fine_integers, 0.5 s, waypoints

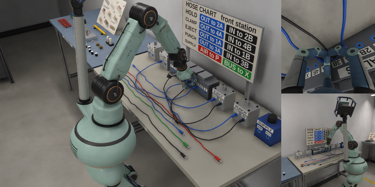R 507 67 43, 35 0 -94, 83 46 31, 0, tips 0 -9 133, 10 2 132, -5 -1 132. Base. Camera -402 -1117 1004, 37 74 -56, 87 -48 -7
50743,6699,4321,14677,24084,2612,0,0,-898,13272,992,192,13239,-452,-117,13234,0,0,0

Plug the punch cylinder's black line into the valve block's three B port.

52120,6850,4303,14683,23945,2735,2608,0,1576,11143,-1838,-1099,10067,2239,-1317,9926,-3,-3,-1
